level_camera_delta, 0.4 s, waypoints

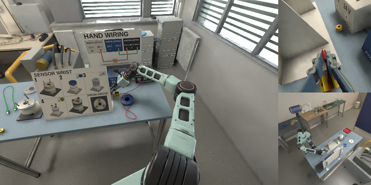R -219 629 640, -72 69 -10, -8 6 99, 11. Base. Camera 668, 0 70 71, 100 0 0

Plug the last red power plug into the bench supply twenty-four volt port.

R488494527464534517489 B500500500
